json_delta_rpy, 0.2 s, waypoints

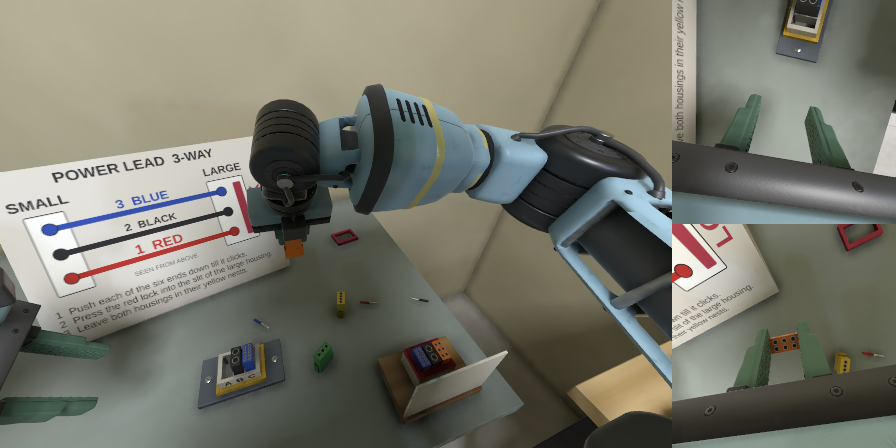R 576 -53 150, 44 0 -90, -4 -100 -2, 27. L 431 208 118, 19 -42 -89, -98 -5 -19, 46. Base. Camera 229 -26 420, 77 -24 -59, -30 -95 0

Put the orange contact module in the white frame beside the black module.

{"right": {"position": {"x": -39.5, "y": 46.3, "z": -4.3}, "rotation": {"roll": -0.9, "pitch": 0.3, "yaw": 30.1}, "grip": 0.20}, "left": {"position": {"x": -0.7, "y": 17.9, "z": 1.9}, "rotation": {"roll": 0.3, "pitch": -0.3, "yaw": 0.0}}, "base": {"forward": 0.0, "left": -0.1, "turn_left": 0.0}}
